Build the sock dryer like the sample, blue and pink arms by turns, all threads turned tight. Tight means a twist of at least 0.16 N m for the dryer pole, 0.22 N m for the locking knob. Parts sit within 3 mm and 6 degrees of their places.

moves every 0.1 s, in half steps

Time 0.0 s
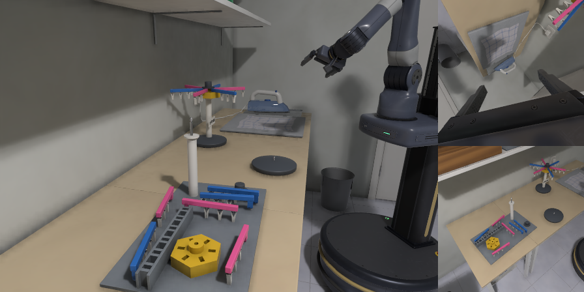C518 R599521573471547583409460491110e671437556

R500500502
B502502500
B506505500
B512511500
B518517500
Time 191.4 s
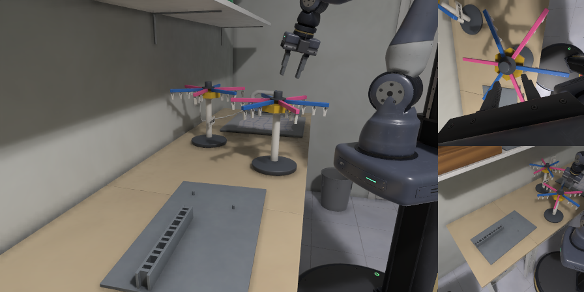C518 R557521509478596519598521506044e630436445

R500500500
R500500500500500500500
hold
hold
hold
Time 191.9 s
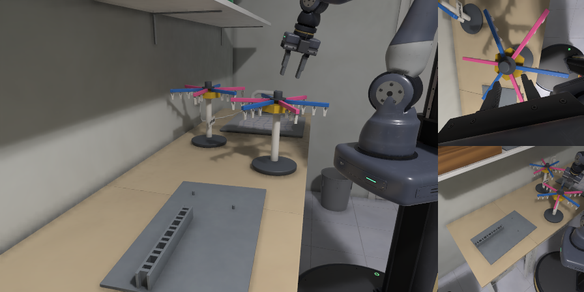C518 R557521509478596519597521507044e630436445

hold
hold
hold
hold
hold
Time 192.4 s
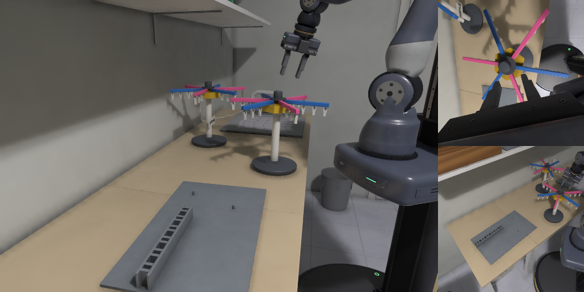C518 R557521509478596519597521507044e630436445

done
